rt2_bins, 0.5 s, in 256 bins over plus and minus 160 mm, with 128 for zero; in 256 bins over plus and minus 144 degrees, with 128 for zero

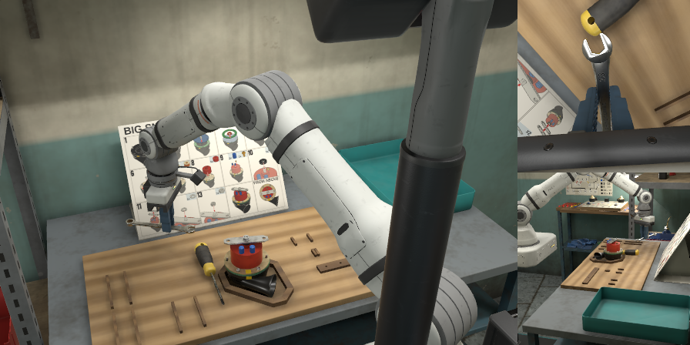R 661 271 967, 2 1 -100, -86 50 -1, 13. Base. Camera -400 420 1704, 82 -29 -50, -34 -94 -1

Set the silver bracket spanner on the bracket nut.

0 100 63 151 129 127 91 255 128 128 128
